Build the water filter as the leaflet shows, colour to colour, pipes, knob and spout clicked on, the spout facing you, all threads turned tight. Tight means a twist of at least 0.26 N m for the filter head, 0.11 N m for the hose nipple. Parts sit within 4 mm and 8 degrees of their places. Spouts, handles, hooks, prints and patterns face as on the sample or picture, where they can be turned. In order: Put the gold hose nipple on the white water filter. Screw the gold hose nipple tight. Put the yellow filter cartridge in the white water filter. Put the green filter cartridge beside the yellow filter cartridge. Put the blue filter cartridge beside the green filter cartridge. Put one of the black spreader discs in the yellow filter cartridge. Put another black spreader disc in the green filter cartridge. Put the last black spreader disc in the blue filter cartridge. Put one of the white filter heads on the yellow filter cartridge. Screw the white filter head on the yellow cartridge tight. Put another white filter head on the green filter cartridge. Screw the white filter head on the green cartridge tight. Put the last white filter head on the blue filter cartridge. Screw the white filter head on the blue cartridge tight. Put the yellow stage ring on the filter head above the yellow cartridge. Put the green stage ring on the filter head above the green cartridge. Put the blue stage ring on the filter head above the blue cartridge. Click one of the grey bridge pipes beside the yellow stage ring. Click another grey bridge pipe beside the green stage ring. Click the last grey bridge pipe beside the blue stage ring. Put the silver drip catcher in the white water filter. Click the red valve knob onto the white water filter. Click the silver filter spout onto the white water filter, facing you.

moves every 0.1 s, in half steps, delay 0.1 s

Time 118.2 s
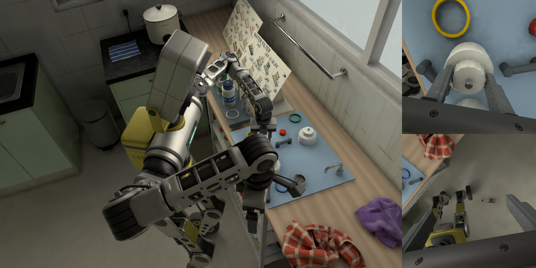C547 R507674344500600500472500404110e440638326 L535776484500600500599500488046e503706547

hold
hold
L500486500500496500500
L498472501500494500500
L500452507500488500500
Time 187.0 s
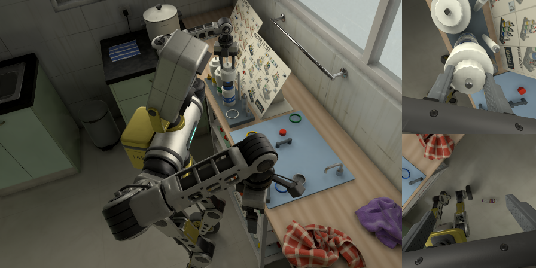C547 R507674344500600500472500404110e440638326 L502727563500600499596500473046e432681550

L500516500
hold
hold
hold
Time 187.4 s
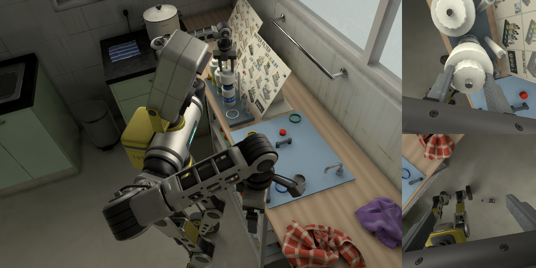C547 R507674344500600500472500404110e440638326 L502731564500600500597500474046e431681549

L500510500
L501520502
L501528502e501510502
L501532502e499516503
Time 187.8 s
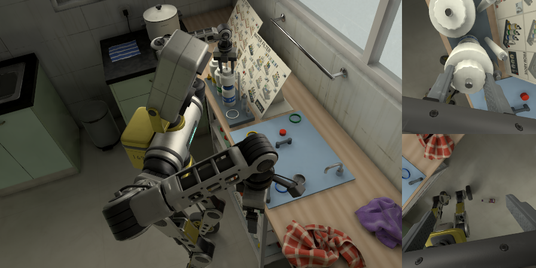C547 R507674344500600500472500404110e440638326 L502735564500600500597500474046e431682550

L500538500
L500538500
L500530500
L500518500
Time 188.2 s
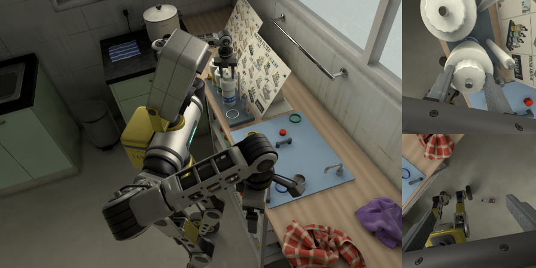C547 R507674344500600500472500404110e440638326 L502743564500600500597500474046e431684550

L500510500
hold
hold
L500504500502544499500
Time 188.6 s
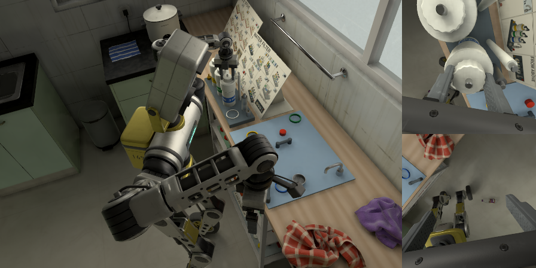C547 R507674344500600500472500404110e440638326 L502743564500600499597500474046e431684550

L501504502502590499500e500508500
L501504502500608500500
L501504502502608499500e500508500
L500504500502608499500
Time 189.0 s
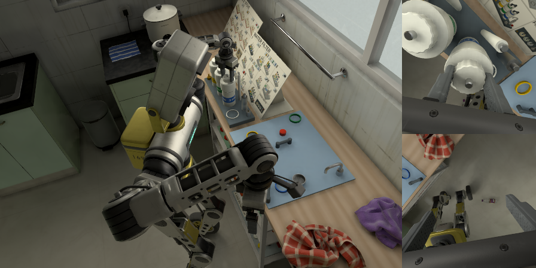C547 R507674344500600500472501404110e440638326 L502743564500600500556500417046e431685550

L500504500502610499500e500508500
L500504500502610499500
L500504500502610499500e500508500
L500504500502610499500
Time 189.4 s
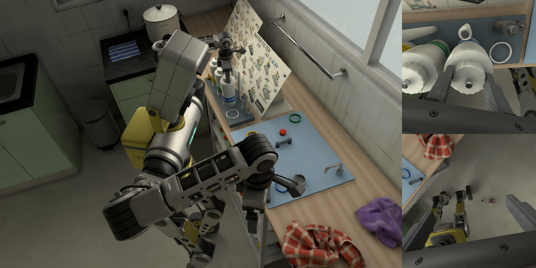C547 R507674344500600500472500404110e440639327 L502744563500600499479499402046e431687550

L500504500502610499500e500508500
L500504500502608499500
L500504500502608499500e500508500
L501504502502610499500
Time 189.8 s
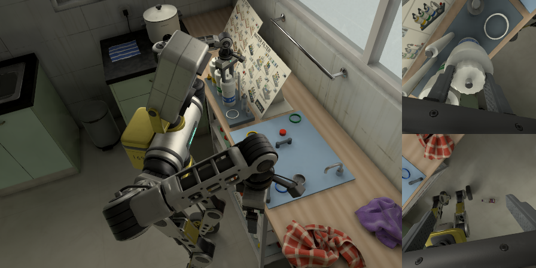C547 R507674344500600500472500404110e440639327 L502744563500600499415499447046e431688550

L501504502502610499500e496512500
L501504502502610499500
L501504502502610499500e495506499
L501504502501608497500
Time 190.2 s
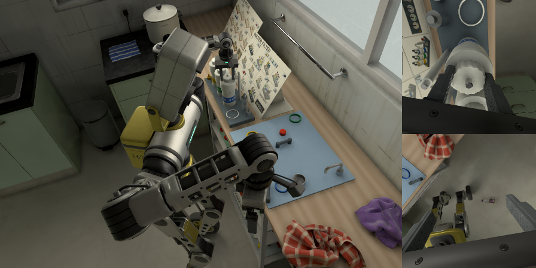C547 R507674344500600500472500404110e440638326 L502744563499600500403499526046e431689551

L501504502501608497500e496504498
L501504502501608497500
L501504502501600497512e495510499
L501504502499564498500
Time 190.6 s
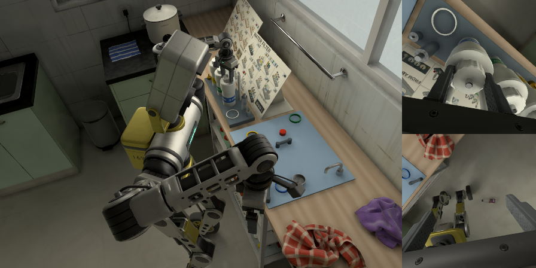C547 R507674344500600500472500404110e440638326 L502744563500600500450500586058e431690550

hold
L500500500500504500500
L499498498502492499500
L500500500500456500500
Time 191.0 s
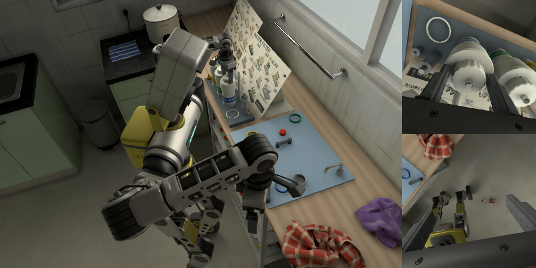C547 R507674344500600500472500404110e440637326 L502744563500600500457500590058e431690550

L498500501500416500500e502498499
Re500504504 L500500500500398500500
L500498500500396500500e500498500
L500498500500396500500
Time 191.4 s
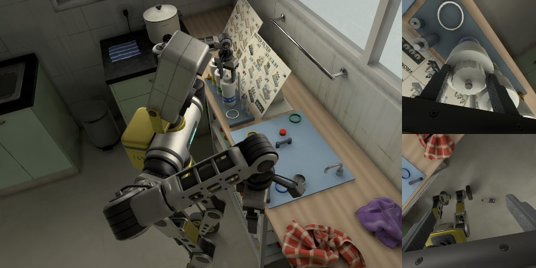C547 R507674344500600500472500404110e440638327 L502744564500600500409500542058e431689550

L500502500499396498500e500504500
L502500499499394498500
L500500500500394500500
L500500500500396500500e500500500
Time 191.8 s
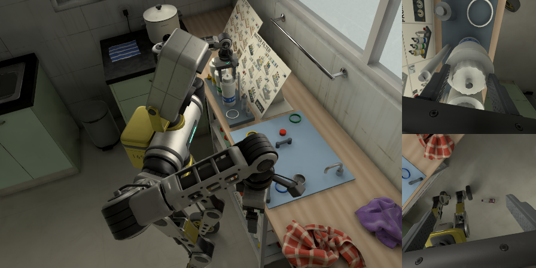C547 R507674344500600500472500404110e440638326 L502744563500600500406500466058e431688550

L500500500500396500500
L500500500500394500500
L501498502500394500500e500496500
L500500500499396498500
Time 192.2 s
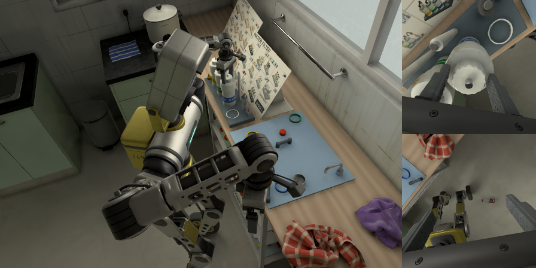C547 R507674344500600500472500404110e440638327 L502744564500600500458500409058e431687550

L500500500499396498500
L500500500500396500500e500496500
L500500500500394500500
L500500500500394500500e500498500
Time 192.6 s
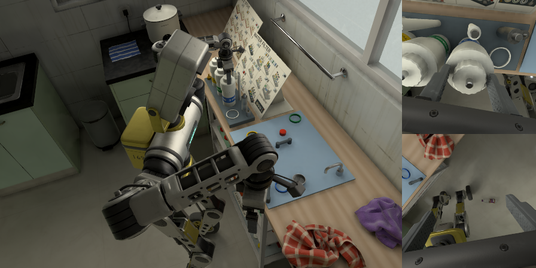C547 R507674344500600500472500404110e440638327 L502744564500600500524500403058e431686550

L500500500500396500500
L500500500500396500500
L500500500499394498500e502494499
L500500500499394498500
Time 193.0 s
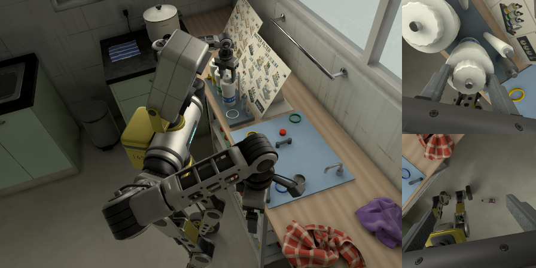C547 R507674344500600500472500404110e440638327 L502744564500600500586500449058e431685550

L500500500500396500500e500498500
L500498500498396501500
L502500499498396501500e503492501
L500500500500394500500
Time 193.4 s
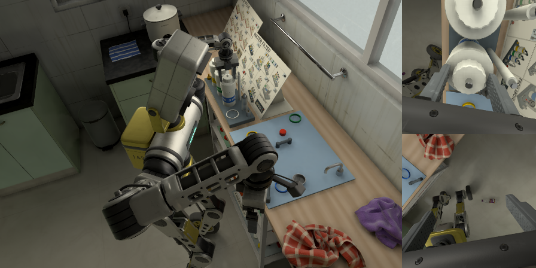C547 R507674344500600500472500404110e440638327 L502744564500600500597500525058e431684550

L500500500500402500500e500496500
L500500500500438500500
hold
L500500500
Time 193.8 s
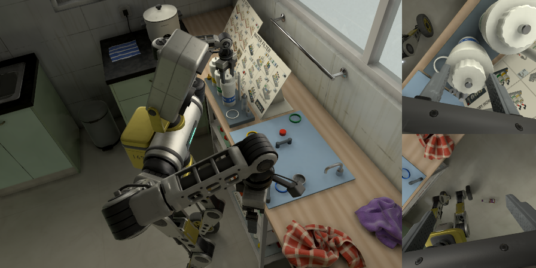C547 R507674344500600500472500404110e440638327 L502744564500600500568500573058e431682550

L500500500500500500483
hold
hold
hold
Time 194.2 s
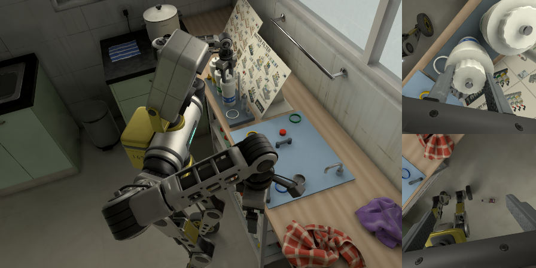C547 R507674344500600500472500404110e440638327 L502744563500600500568500573046e432682550

L501500502500508500500
L501500502500544500500
L501500502500584500500e498510501
L501500502500602500500
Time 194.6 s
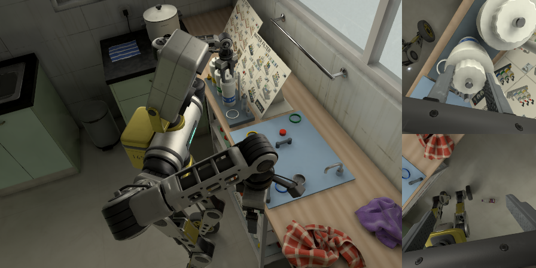C547 R507674344500600500472500404110e440638327 L502744563500600500582500557046e432682550

L501500502500606500500
L501500502502606499500e500506500
L501500502502606499500
L501500502502606499500e500510500
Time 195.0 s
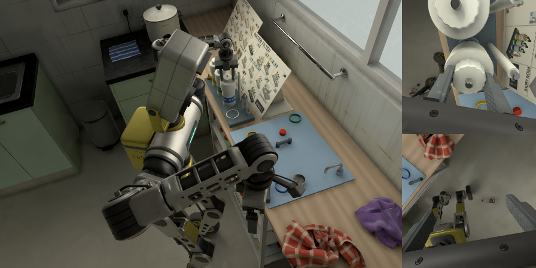C547 R507674344500600500472500404110e440638327 L502744563500600500596500472046e431684550

L501500502502604499500
L501500502502604499500e498512501
L501500502502606499500
L501500502502606499500e500506500
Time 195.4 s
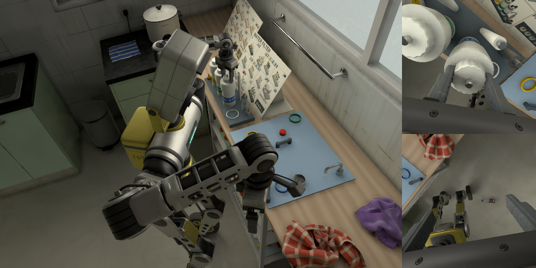C547 R507674344500600500472500404110e440637326 L502744563500600500548500413046e431686550

L501500502502606499500
L501500502502606499500e497508499
L501500502502604499500
L501500502502604499500e500506500
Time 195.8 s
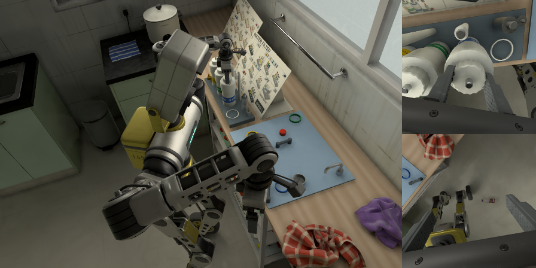C547 R507674344500600500472500404110e440638327 L502744563500600500472500404046e431687550

L501500502502606499500
L501500502502606499500e497508499
L501500502500606500500
L501500502500606500500e500504500
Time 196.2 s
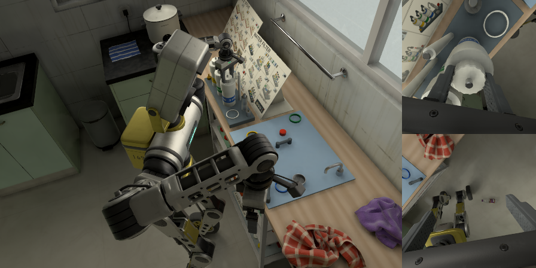C547 R507674344500600500472500404110e440638327 L502745564500600500418500443046e431688550

L501500502500604500500
L501500502500604500500e496510500
L500500500500606500500
L500500500500606500500
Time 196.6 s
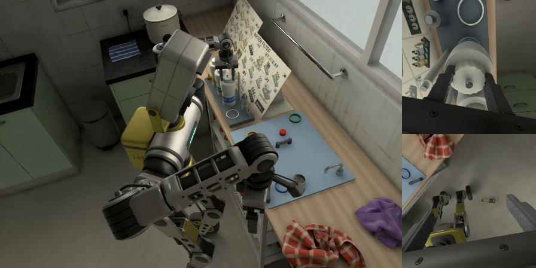C547 R507674344500600500472500404110e440637326 L502745564500600500404500528046e431689550

L500500500500604500500e497508499
L501500502500604500500
L501500502500598500500
L501500502500562500500
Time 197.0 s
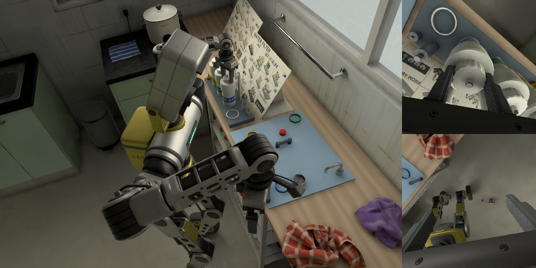C547 R507674344500600500472500404110e440638326 L502745564500600500443500582046e431690550

L500500500500524500500
hold
hold
L501500502500498500512
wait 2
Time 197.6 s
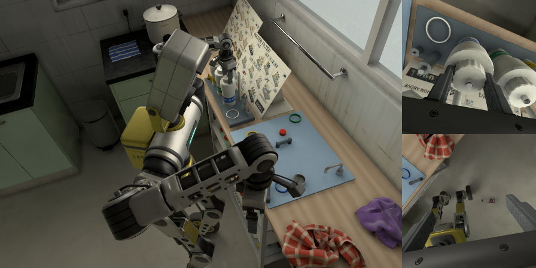C547 R507674344500600500472500404110e440638327 L502745563500600500459500591046e431689550

hold
hold
hold
L499500498500494500500
